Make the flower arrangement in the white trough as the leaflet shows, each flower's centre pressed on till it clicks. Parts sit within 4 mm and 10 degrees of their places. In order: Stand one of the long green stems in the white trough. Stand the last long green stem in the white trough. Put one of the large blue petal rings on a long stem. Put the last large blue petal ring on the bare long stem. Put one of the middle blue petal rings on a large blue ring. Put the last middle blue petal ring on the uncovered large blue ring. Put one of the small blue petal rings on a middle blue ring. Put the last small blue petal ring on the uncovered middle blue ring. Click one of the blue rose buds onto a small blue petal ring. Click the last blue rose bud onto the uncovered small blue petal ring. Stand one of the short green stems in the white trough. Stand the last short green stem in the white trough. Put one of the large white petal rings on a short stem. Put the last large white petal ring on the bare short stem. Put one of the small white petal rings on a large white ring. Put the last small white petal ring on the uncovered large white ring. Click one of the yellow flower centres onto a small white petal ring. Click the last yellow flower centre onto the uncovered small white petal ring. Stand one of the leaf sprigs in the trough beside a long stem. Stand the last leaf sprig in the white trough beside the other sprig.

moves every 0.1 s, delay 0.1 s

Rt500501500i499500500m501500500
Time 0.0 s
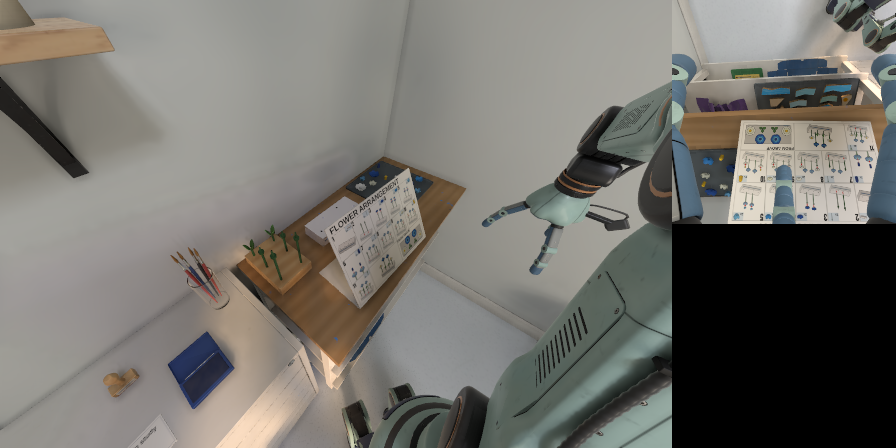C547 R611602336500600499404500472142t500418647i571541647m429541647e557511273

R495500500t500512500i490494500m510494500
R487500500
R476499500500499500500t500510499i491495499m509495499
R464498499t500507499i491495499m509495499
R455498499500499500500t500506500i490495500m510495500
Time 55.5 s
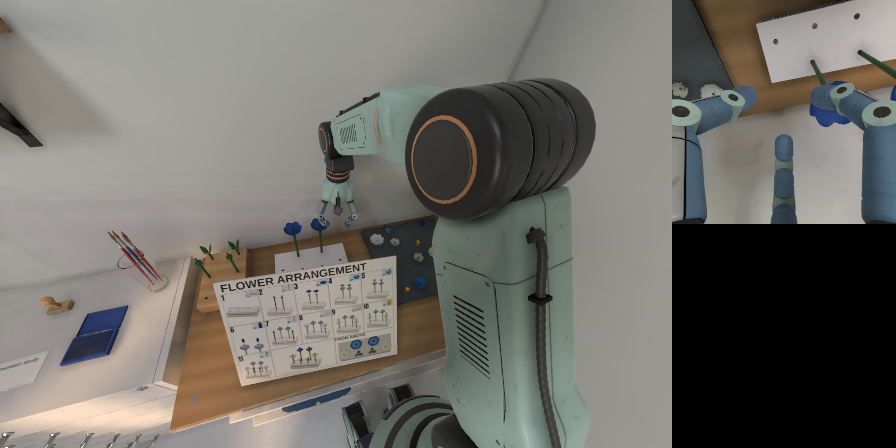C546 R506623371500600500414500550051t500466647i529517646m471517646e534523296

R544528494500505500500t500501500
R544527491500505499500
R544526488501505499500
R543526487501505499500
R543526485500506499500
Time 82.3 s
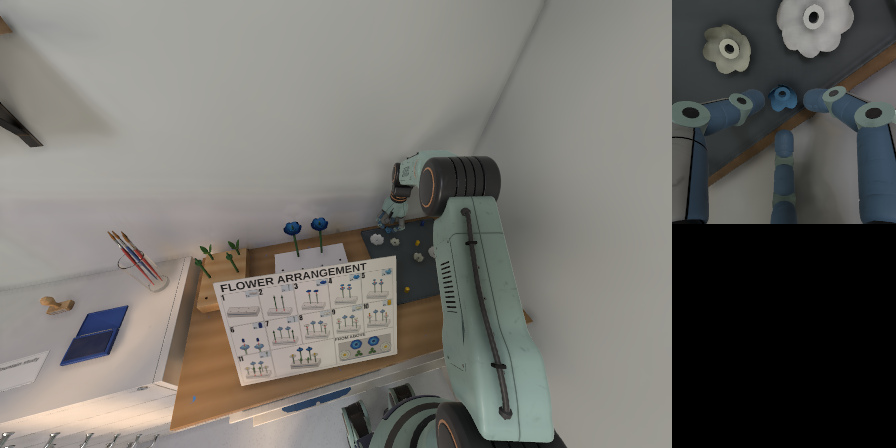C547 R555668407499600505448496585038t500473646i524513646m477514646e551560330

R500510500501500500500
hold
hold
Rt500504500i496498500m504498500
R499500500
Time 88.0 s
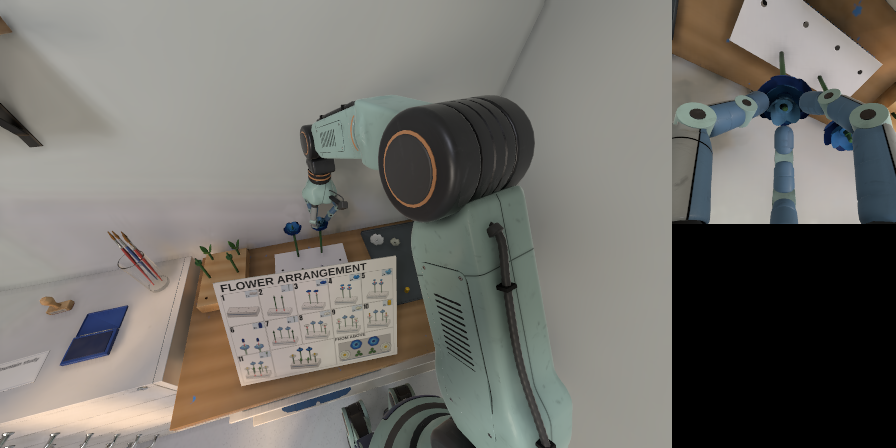C547 R488623374495600501403495476031t500476647i521512646m480511646e526528300

hold
Rt500499500
hold
hold
R500492500t500498500i502501501m498501501
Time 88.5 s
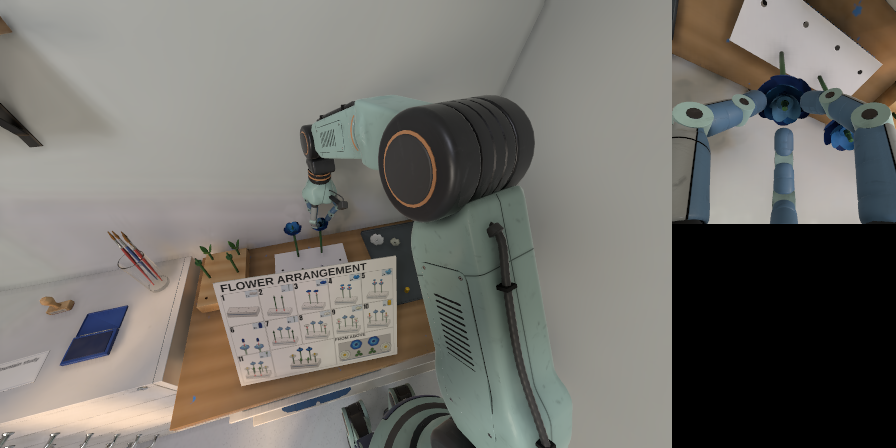C547 R488623374495600501403495476033t500475647i521512646m479512646e526528300

R501484500
R504478500i502501500m498501500
R509478500500501500500
R515488500500506500500
R522502500499511500500
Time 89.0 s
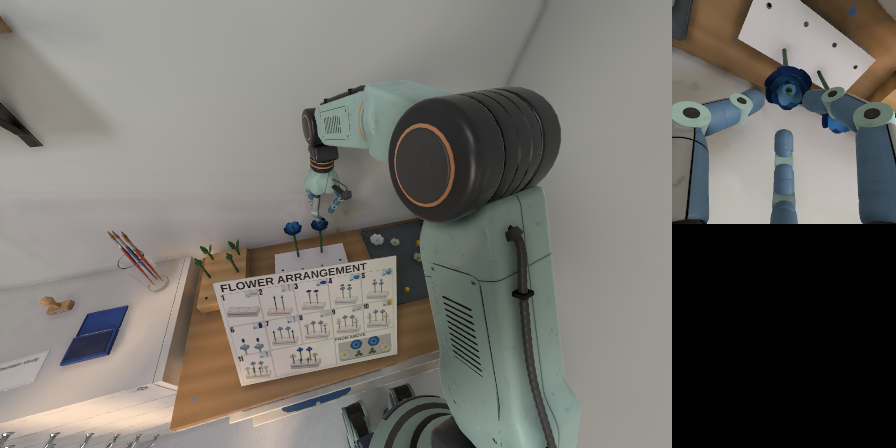C546 R492614374495600501402495479038t500473647i523513646m477513647e529525297

R531513502499515500500
R539519502499517500500
R542521501499517499500
R542521501500517499500
R542522501500518499500
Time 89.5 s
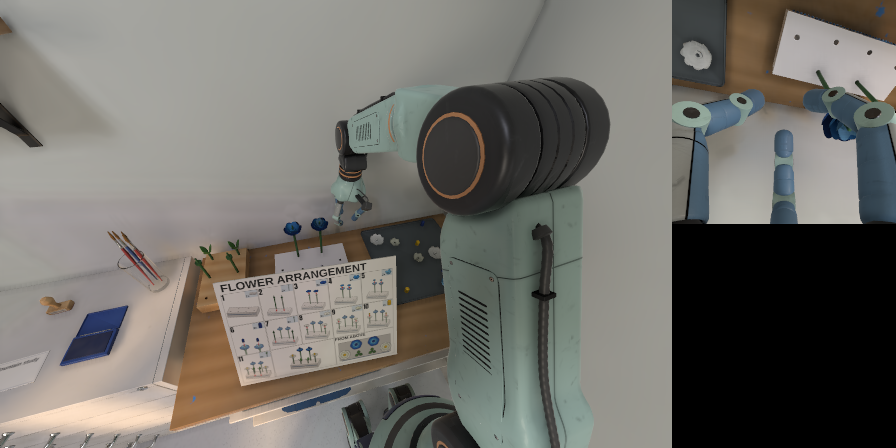C546 R512623375496600501401495510038t500473647i523513646m477513646e536523297

R543521500500518499500
R543521498499517499500
R542521496499517499500
R543522494500518499500
R543521492500518499500
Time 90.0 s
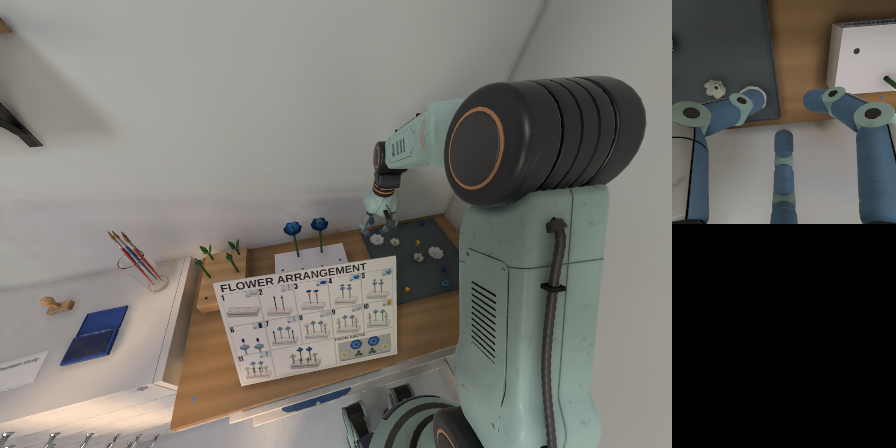C547 R536635373497600501410496543038t500473647i523513646m477513646e543524299

R542520490499518499500
R538519488499517499500
R538519486500517499500
R539519485500518499500
R539519483499518499500
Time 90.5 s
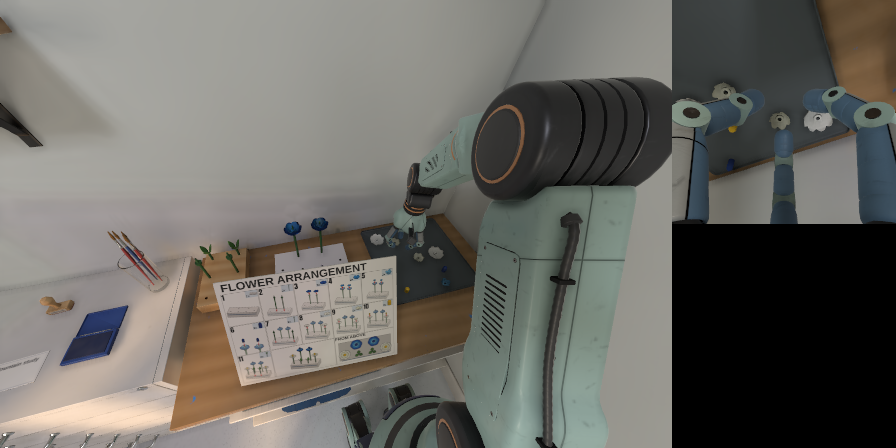C546 R558646366498600501429497570038t500473647i523513646m477513646e550524301

R540519481499518499500
R539518480500517499500
R538518480500517499500
R539519480499517499500
R540519480499518499500
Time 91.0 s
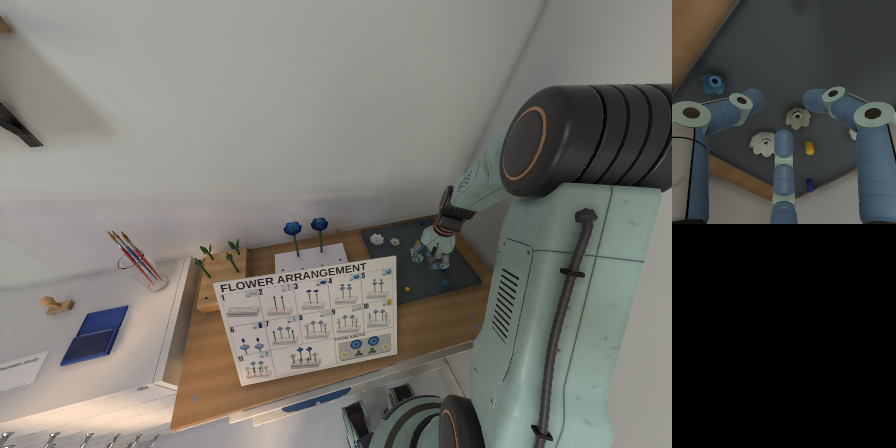C546 R580656355499600501456499590038t500473647i523513646m477513646e560526302

R536517482499516499500
R532516483499515499500
R524511488500511499500
R515507493500506500500
R507503496500503500500
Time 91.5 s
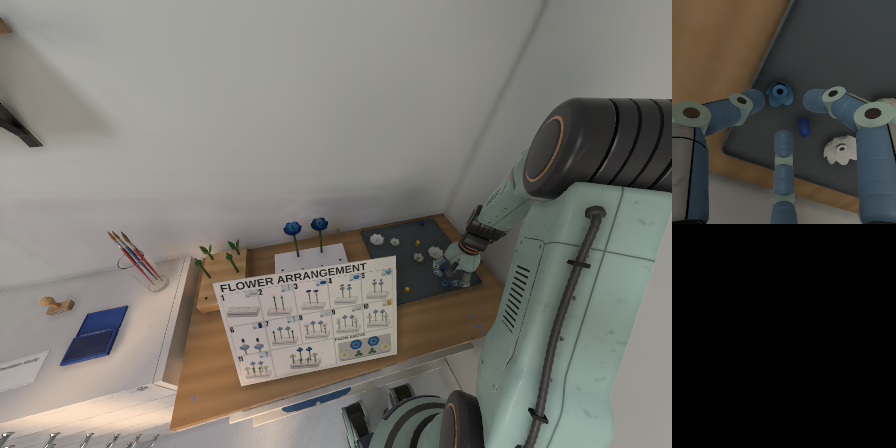C546 R594663347499600500479500598038t500473647i523513646m477513646e568529304

R502501499
hold
hold
R499508501
R497516501500499499500
R497518501
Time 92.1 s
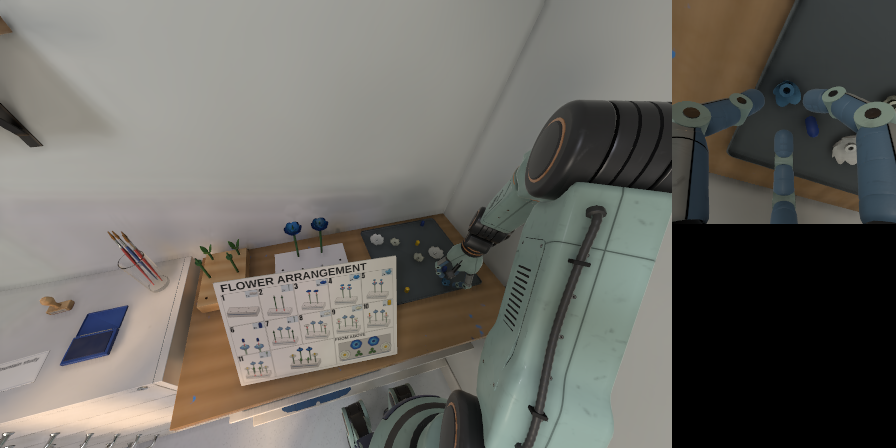C546 R595666347500600500479500598038t500473647i523513646m477513646e569531306

R498516501
R500509501
R500503500
hold
hold
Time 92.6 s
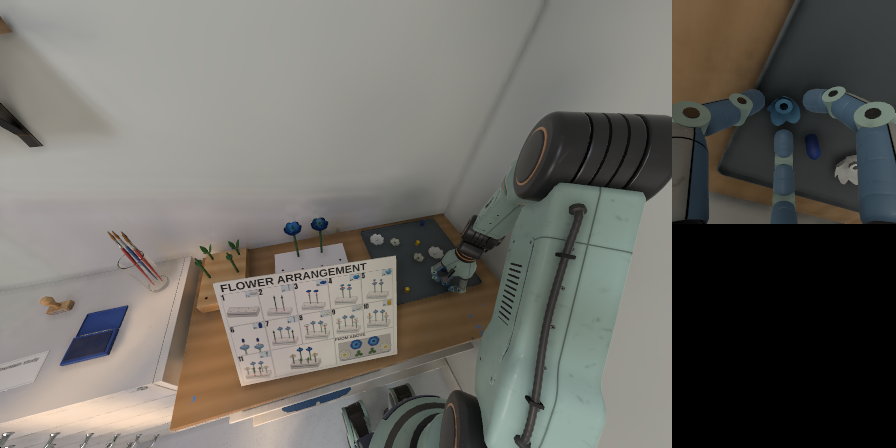C546 R594671347500600500479500598038t500473647i523513646m477513646e570534309

Rt500505500i496498500m504498500
hold
Ri496498500m504498500
Rt500502499i497498499m503498499
R500499500t500502499m503498499
R500492500i498498499
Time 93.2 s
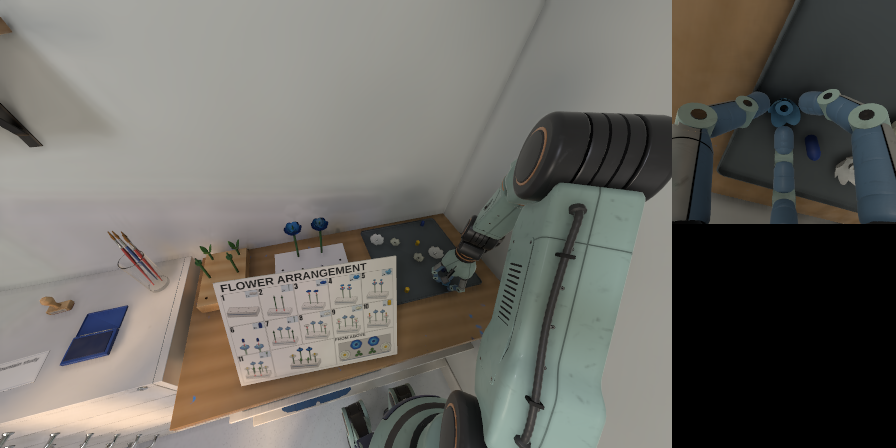C547 R594671347500600500479500598028t500478646i519511646m481511646e570534309

R499483500
R494474502500499500500
R486468505500497500500
R476471509500492500500
R467478512499487501500
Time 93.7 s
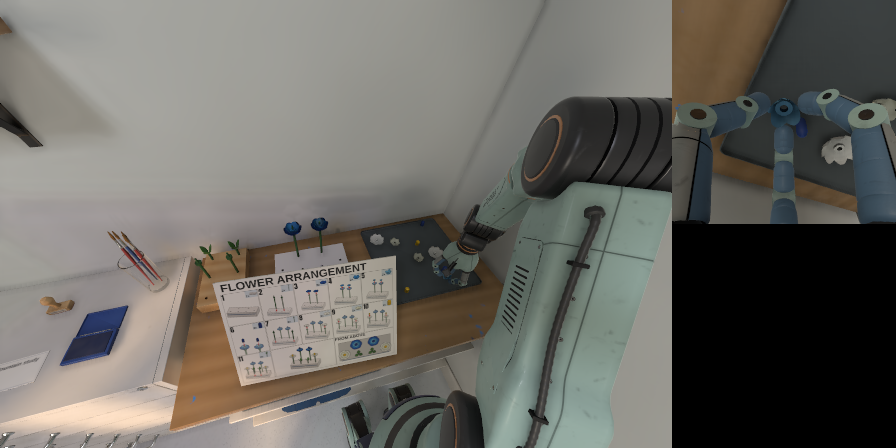C546 R590659349501600501475500597027t500478646i519511646m482511646e563526301

R460481515499484501500
R456480518500483500500
R454480518500483500500
R453480517500484501500
R455480517500484501500
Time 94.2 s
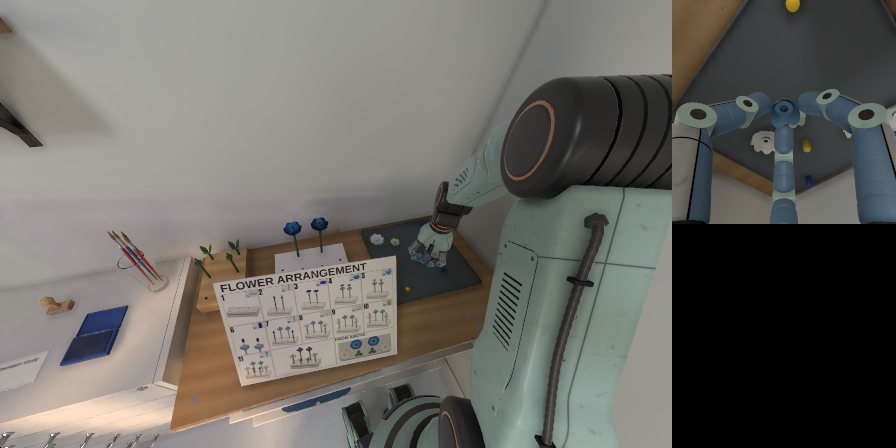C546 R567648358501600500447501585027t500478646i519511646m482511646e552522298

R455479517500484501500
R455480516500484501500
R453479515500483501500
R453479513500483501500
R454479510500483500500
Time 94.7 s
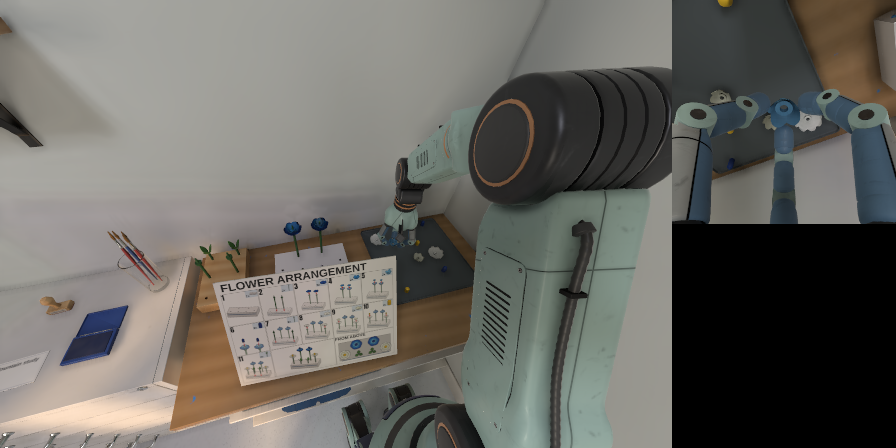C547 R542636367500600500423500564027t500478646i519511646m482511646e543522296

R453478509500483500500
R453478507500483501500
R452478505500483501500
R453478503500484501500
R452477502500484501500
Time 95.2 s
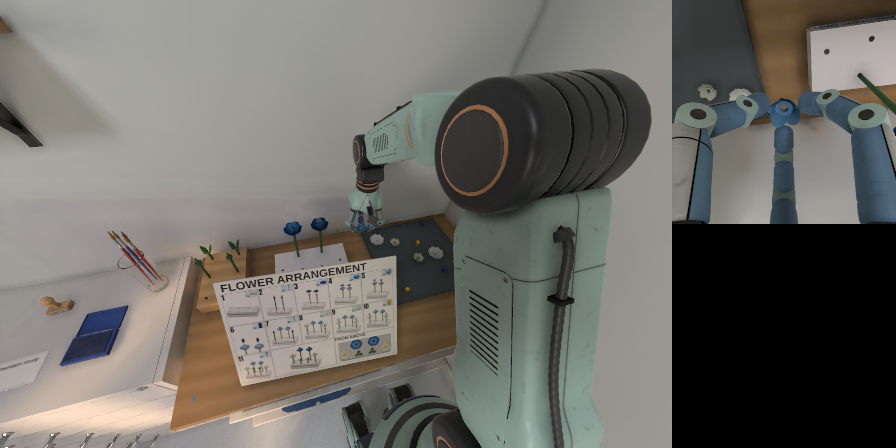C547 R516624371501600500407501537027t500478646i519511646m482511646e535522295

R453477500500484501500
R452477498500484501500
R454478497500484500500
R453477497500484500500
R454478497500484501500
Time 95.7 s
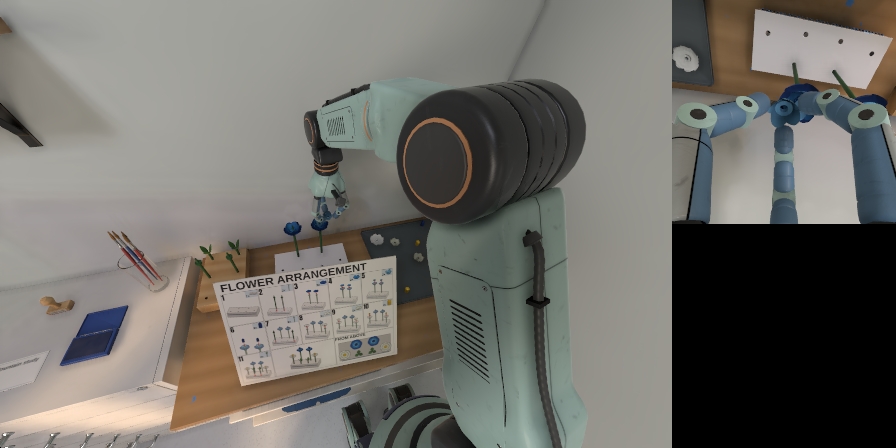C546 R489612370501600500400501506027t500478646i519511646m482511646e526525296

R459482498500483501500
R466488498500484501500
R473499498500486501500
R478510498500488500500
R487515500500491500500
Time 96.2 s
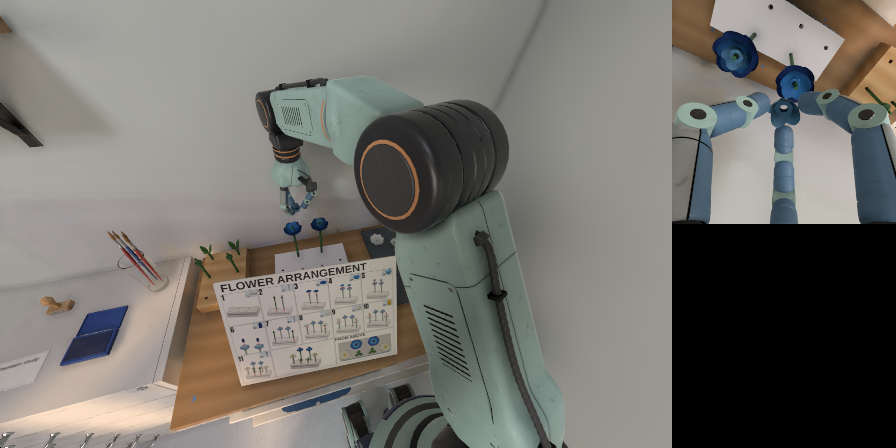C546 R470606369500600500403500478027t500478646i519511646m482510646e518530298

R495516500500494501500
R500509500
hold
hold
hold
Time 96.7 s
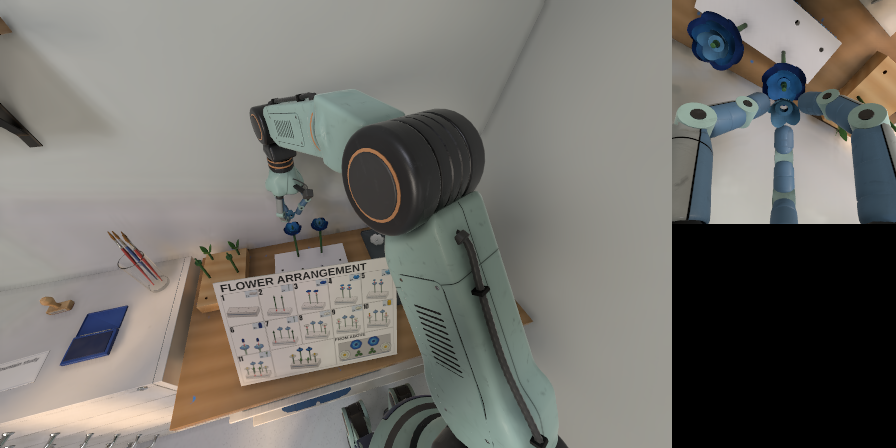C546 R468611369499600500404499471027t500478646i519511646m482510646e517531299

R499507501
R498513501
R498517501
R499517501
R500515501
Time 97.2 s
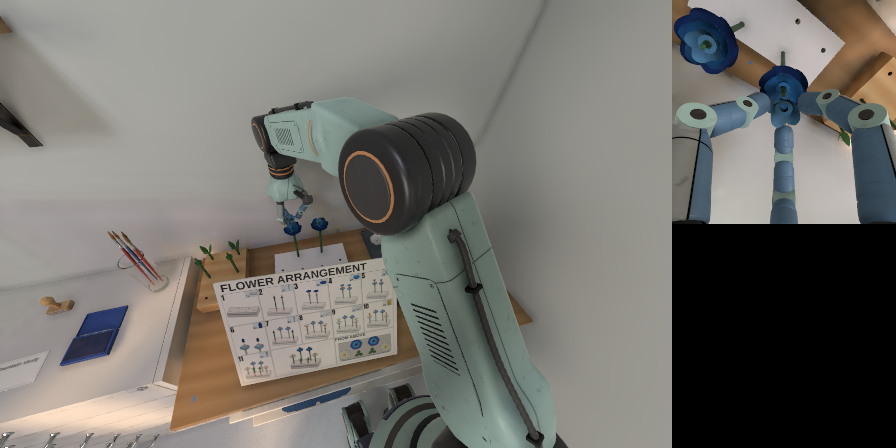C547 R467618370500600500404499471027t500478646i519511646m482510646e516532301

R500512501
R500511500
R500509500
R500505500
R500502500
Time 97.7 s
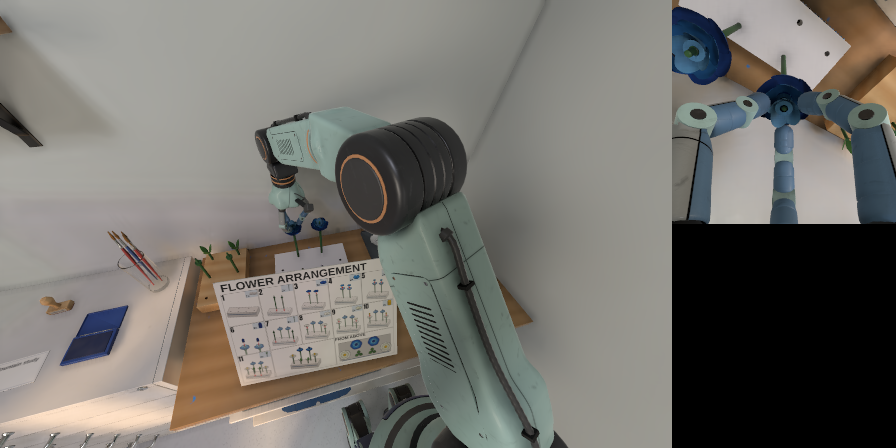C547 R467623370499600500404499471027t500478646i519511646m482510646e516534302

hold
hold
Rt500501500i499500500m501499500
Rt500501500i499500500m501500500
Rt500498500i502501500m498501500
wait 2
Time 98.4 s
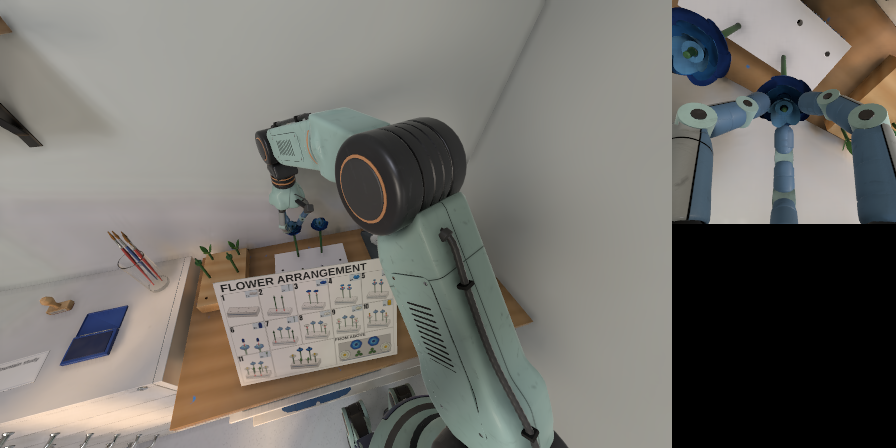C547 R467623370499600500404499471029t500477646i520512646m481511646e515534302

Rt500499500
Rt500499500m499501500
Rm499501500
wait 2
R500491500t500501500i499499500m501499500
R500481500i498499499m502499499
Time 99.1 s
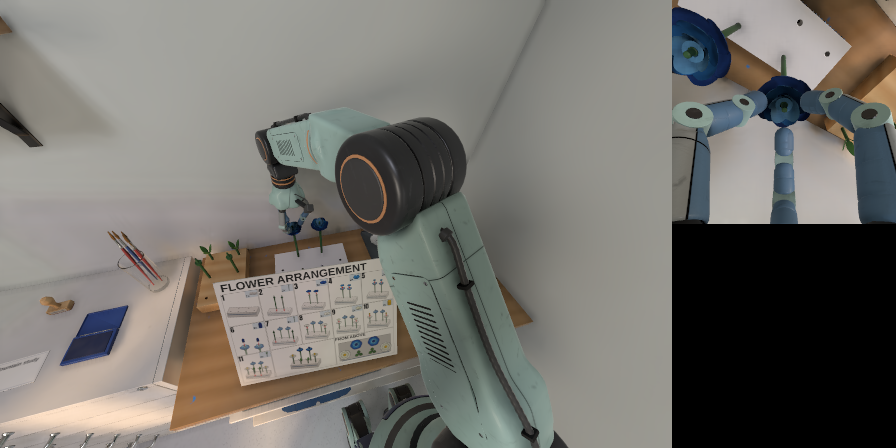C547 R467623370499600500404499471033t500475646i521512646m479512646e516533301

R504469499i499500500m501499500
R510464499t500501500i498499500m502499500
R519472498500503499500i500500501m500500501
R528488497500506499500t500502500i498499500m501499500
R536502498500510500500t500501500i499499500m501499500
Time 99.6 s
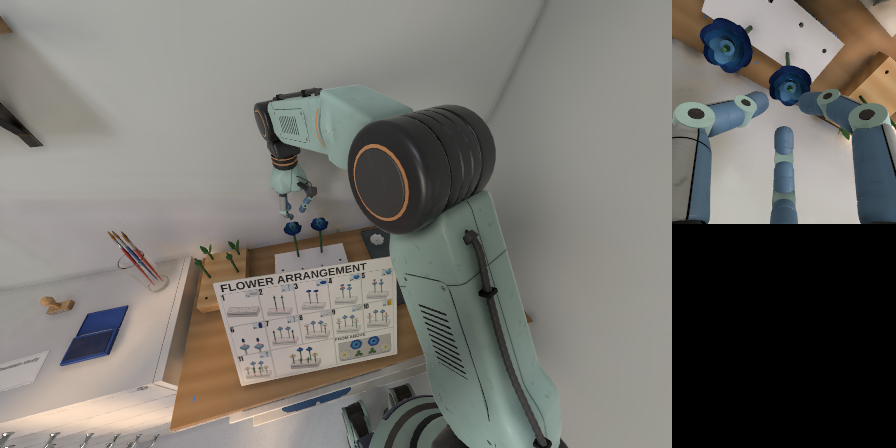C546 R473608369500600500404500474029t500477646i520511646m480511646e521527297

R543513498500514500500t500502500i498499499m503499499
R547520497500515500500
R548522496499514500500i498499499m502499499
R549522496499513499500t500501500i499499500m501499500
R550523497500514499500i499499500
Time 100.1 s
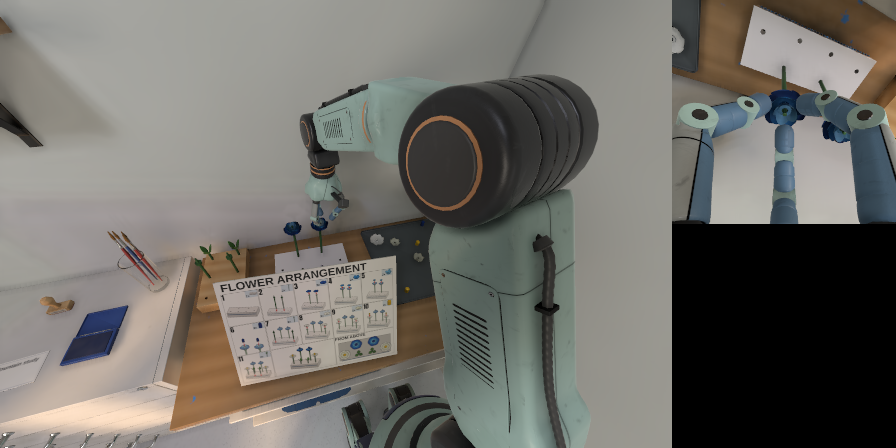C546 R498617367499600500400499498024t500479646i517510645m483510645e532521293

R548522497500513499500m501499500
R548523497500513499500t500499500i501501501m498501501
R550523497500513500500m498501501
R550522496500513500500
R550523496500514499500
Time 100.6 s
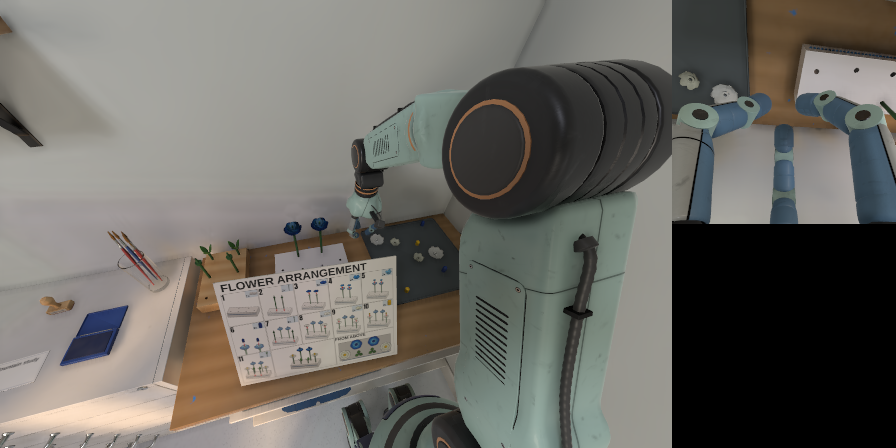C547 R525629365499600500403499523025t500479646i518510646m482510646e540520293

R549523497500514499500
R550523497500513499500
R550523497500513499500
R550523497500513499500
R550522497501513499500
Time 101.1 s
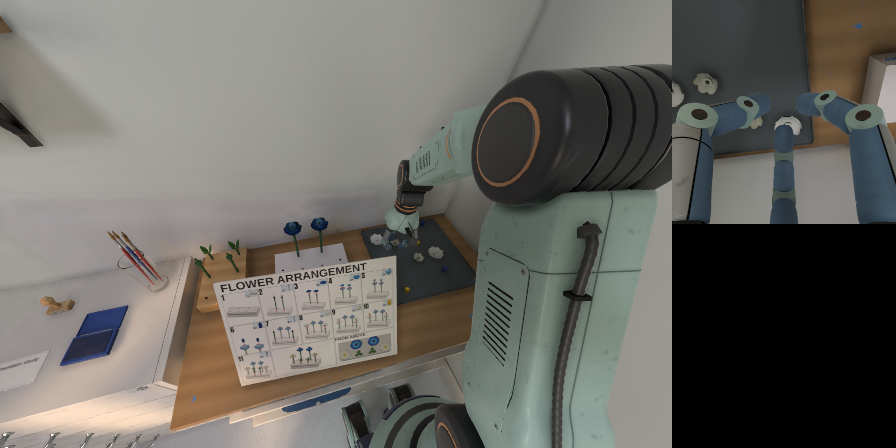C547 R552642363499600500412500547026t500479646i518510646m482510646e549522298

R550523496500514499500
R549522496500513499500
R550523497500513499500
R549523497500513499500
R546521497500513499500
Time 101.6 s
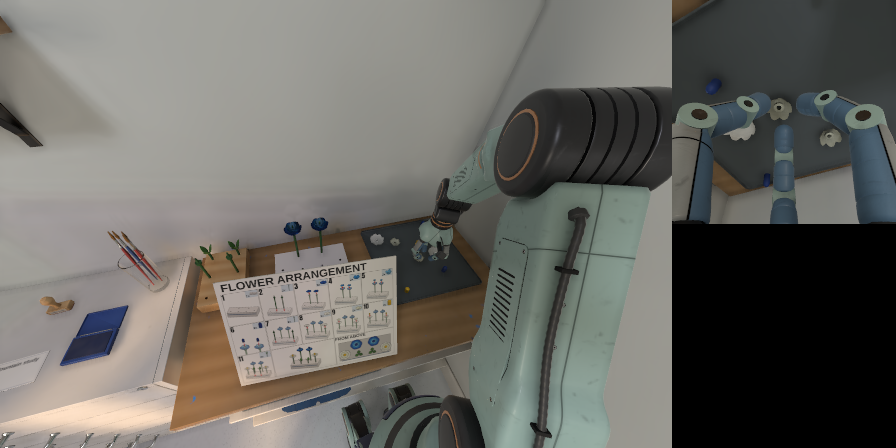C546 R580654361499600500427500568026t500479646i518510646m482510646e561529305

R542519497500511499500
R531514497501508499500
R520509498501506499500
R509504500
hold
